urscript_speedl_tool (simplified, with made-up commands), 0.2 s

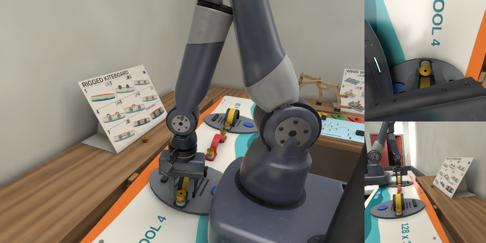R 9 421 457, 0 100 0, -99 0 12, 36. Base. Camera 477, 1 42 91, 100 -3 0

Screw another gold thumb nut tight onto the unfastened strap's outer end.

speedl(in_tool([0.001, 0.001, 0.002, 0.02, 0.00, -2.23]), a=5)
rq_move(171)
set_base([0.000, 0.000, 0.00])
